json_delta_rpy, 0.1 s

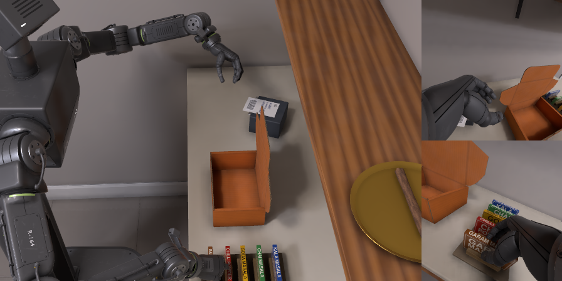R 491 -248 56, -2 38 -92, 100 4 0, 22, tips 13 22 105, 20 57 105, 5 56 105, -8 34 56, -18 33 50. L 546 282 268, -1 -72 -69, -100 -4 5, 26, tips 13 -20 105, 18 -59 105, 3 -58 105, -10 -59 102, -23 -61 92. Base. Camera 499 -944 1230, -1 71 -71, 100 0 -1

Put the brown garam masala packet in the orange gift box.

{"right": {"grip": 0.23, "thumb": {"thumb_x": -0.1, "thumb_y": 3.1, "thumb_z": 0.0}, "index": {"index_x": 0.0, "index_y": -1.9, "index_z": 0.4}, "middle": {"middle_x": 0.0, "middle_y": -2.2, "middle_z": -0.1}}}
